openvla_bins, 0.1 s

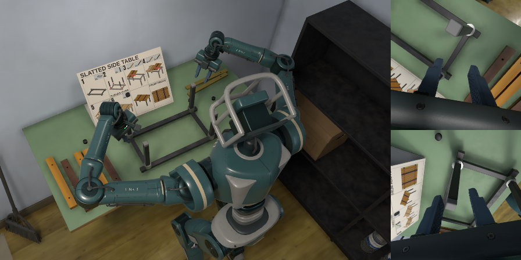R 29 -245 1617, -30 66 69, 85 51 -12, 40. L -257 23 1400, 19 44 88, -64 73 -23, 40. Base. Camera 1416, 7 -58 -81

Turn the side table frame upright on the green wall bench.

134 129 136 133 90 114 92 117 137 134 131 139 94 92 128 128 128
